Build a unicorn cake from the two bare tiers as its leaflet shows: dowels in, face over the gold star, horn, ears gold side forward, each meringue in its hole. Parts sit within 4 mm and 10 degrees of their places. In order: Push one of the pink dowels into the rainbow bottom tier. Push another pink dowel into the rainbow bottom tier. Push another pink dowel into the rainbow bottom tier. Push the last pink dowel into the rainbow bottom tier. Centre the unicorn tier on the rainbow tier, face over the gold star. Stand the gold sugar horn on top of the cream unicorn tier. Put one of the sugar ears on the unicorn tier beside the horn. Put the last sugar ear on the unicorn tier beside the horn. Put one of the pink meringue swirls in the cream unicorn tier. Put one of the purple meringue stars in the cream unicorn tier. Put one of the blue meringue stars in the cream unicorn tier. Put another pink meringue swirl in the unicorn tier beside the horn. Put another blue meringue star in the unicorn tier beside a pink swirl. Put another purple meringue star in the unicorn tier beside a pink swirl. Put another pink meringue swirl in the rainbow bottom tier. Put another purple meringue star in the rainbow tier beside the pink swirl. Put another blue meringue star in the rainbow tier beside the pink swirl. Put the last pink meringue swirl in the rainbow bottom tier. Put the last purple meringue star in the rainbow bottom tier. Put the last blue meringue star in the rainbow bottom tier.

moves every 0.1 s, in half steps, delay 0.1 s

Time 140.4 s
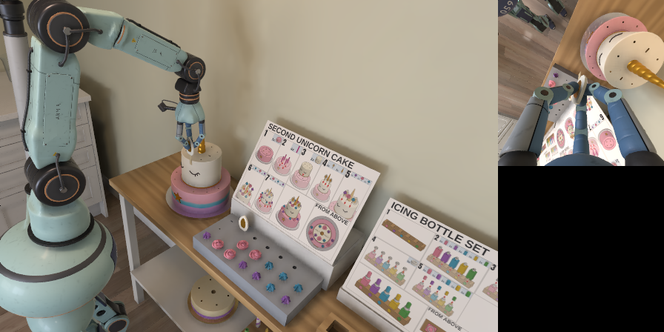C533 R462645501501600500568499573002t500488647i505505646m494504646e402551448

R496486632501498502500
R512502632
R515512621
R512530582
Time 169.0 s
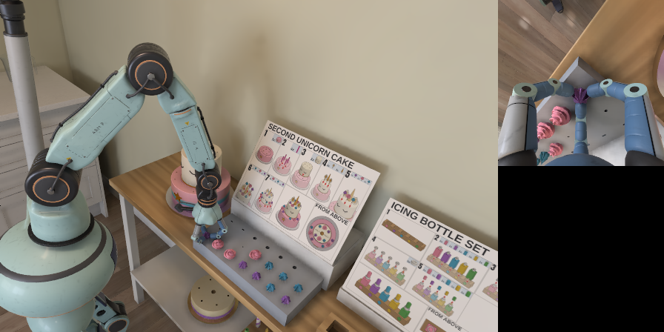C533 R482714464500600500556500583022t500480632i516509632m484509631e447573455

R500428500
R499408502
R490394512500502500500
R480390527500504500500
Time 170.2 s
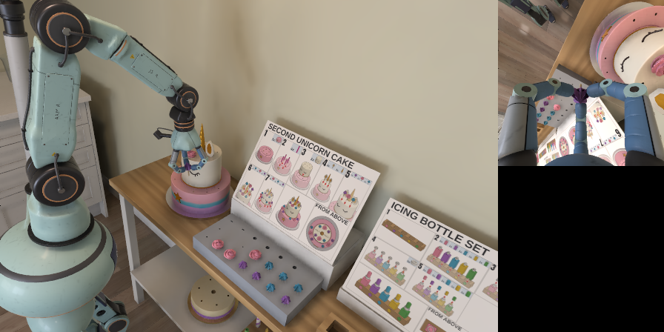C533 R462663491506600500567496574022t500480632i516509632m484509631e402551447

R466474617503514497500
R478490621501514496500
R486502621501514496500
R493514610502512499500
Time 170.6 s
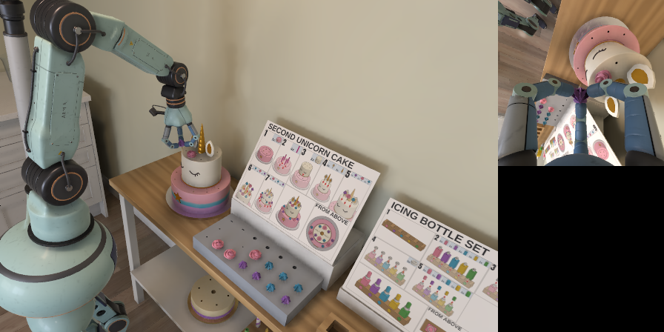C533 R455656515510599500575492566022t500480632i516509632m484509631e404552454

R498528572502506499500
R502538536
R501526511
R499510502
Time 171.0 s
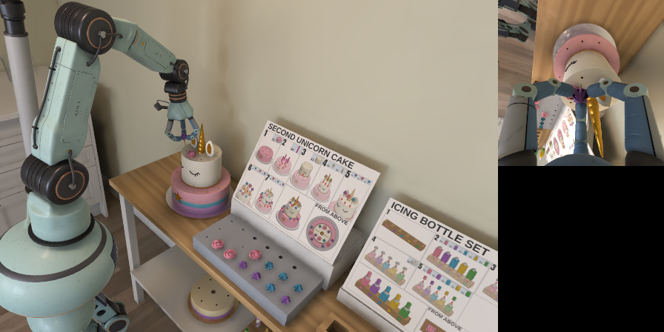C533 R454661531512599499578491562022t500480632i516509632m484509631e409556466

R500502500502502501500
hold
R500502500
R498508501
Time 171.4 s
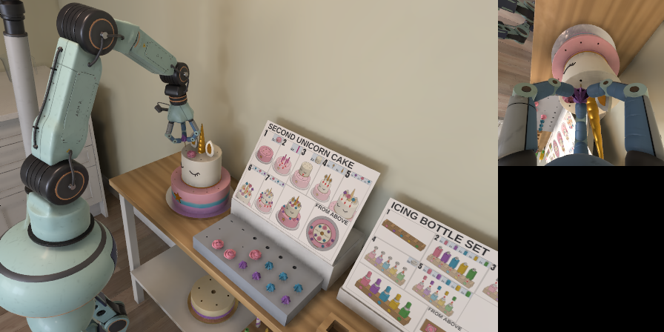C533 R454662531511599500579491561022t500480632i516509632m484509631e410557467

R498516501
R502516501
R504512499
R502508499
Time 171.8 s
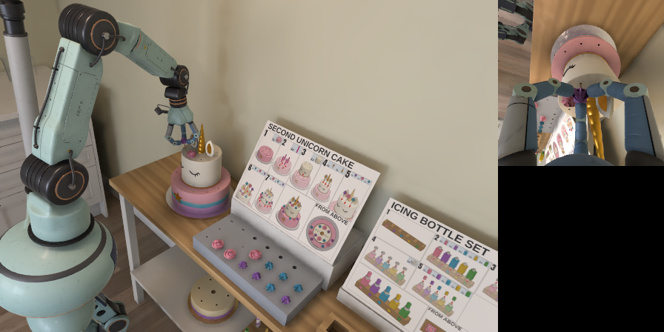C533 R454665531511599500579491561022t500480632i516509632m484509631e410557468

R502508499
hold
R500502500
hold
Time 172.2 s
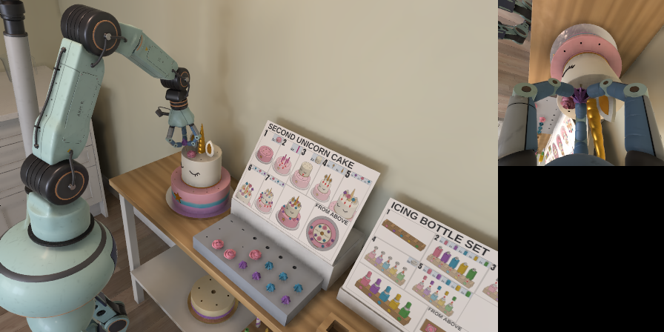C533 R455666531511599500579491561022t500480632i516509632m484509631e411558468

hold
R500506500
R502512501
R502514501
R502512501t500502499i497498498m502499499
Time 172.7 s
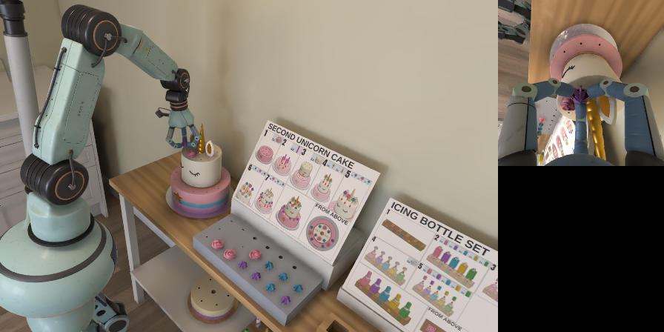C533 R455668531511599500579491561022t500480632i516509632m484509631e411558469

R500508500t500501500i499499500m501500500
Rt500499500i501501500m499500500
Rt500497500i503502500m497501500
Rt500495500i504502500m496502500
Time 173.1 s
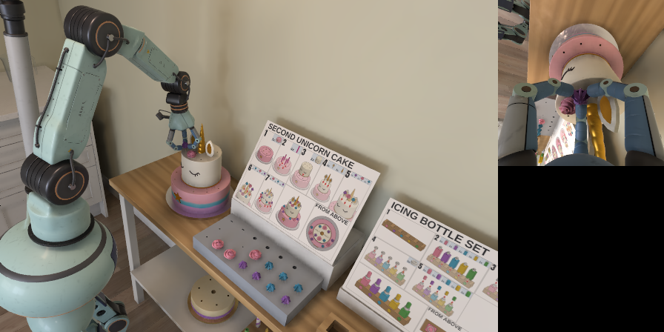C533 R455670531511599500579491561023t500479632i516510632m483510632e412558470

hold
Rt500498500i503501500
Ri502501500
hold
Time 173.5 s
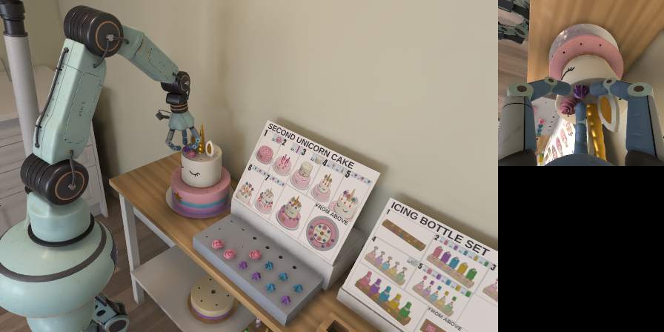C533 R455670531511599500579491561032t500475632i521512632m479512632e412558470

Rm499501500
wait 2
R499474498
R502452492
R522458459499498502500
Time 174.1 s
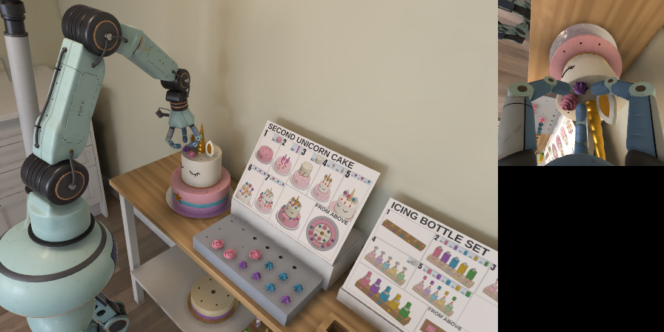C533 R455666531512599500579491561034t500475632i521512632m478513632e411558469

R547478422499496502500t500499500i501501500
R565506402499496502500
R572530396499496504500
R572540394
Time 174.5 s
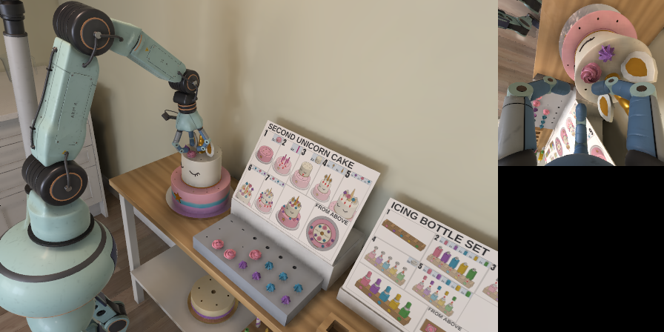C533 R465663514510600501577492563035t500474632i522513632m478513632e410555460

R572542394499498502500
R572542394498496501500
R572542394498496501500
R573542392498496501500
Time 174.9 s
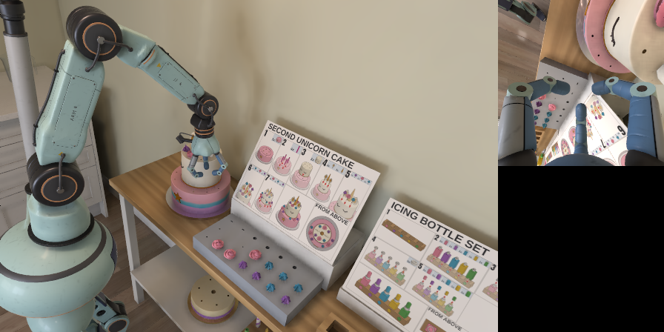C533 R481672492507600501575494565036t500474632i522513632m478513632e417556456

R573542392498496501500
R574542394498498501500
R574542394498498501500
R572542394499496502500
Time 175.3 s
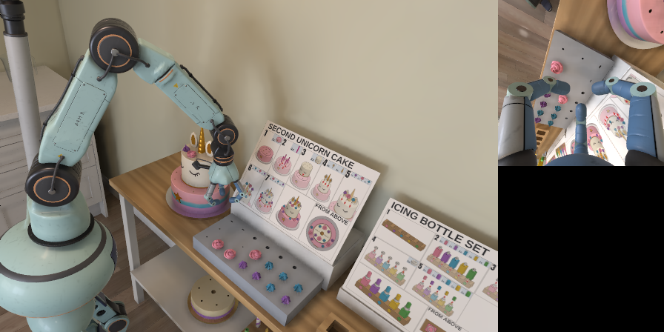C533 R496681468505600501574496567036t500474632i522513632m478513632e429560451

R572542396499496502500
R572544394498496501500
R572544394498496501500
R575544392498496501500
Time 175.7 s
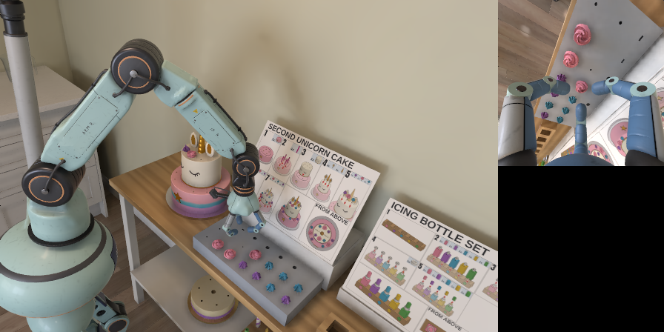C533 R512690445503600501572497569036t500474632i522513632m478513632e444569444

R574544394498496501500
R572542396498498501500
R567540405498498501500
R549540431
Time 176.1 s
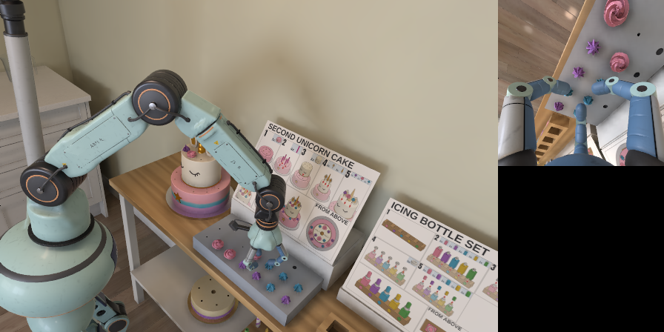C533 R527699423500600501570499571036t500474632i522513632m478513632e457581433

R528538460498498499500
R513524485
hold
R500502500
